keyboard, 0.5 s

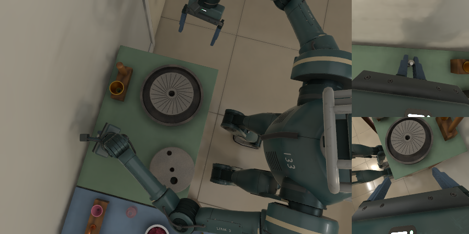R 79 858 432, -20 86 -46, -91 1 42, 110. L -282 994 91, -50 83 22, 40 0 91, 14. Base. Camera 1796, 1 99 16, 100 -1 0

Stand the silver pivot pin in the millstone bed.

L> d5 r48 w3 e1 x14
